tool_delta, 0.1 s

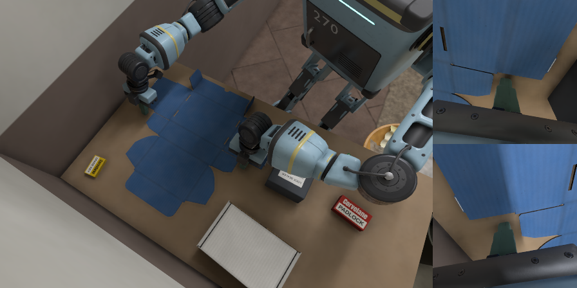R -309 804 486, -12 98 -17, 85 1 -53, 0. L 54 804 265, -11 98 -17, 85 0 -53, 0. Base. Camera 818, -4 92 39, 100 5 0

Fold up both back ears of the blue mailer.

R495503506500499500500 L492499508500499499501 B500500500
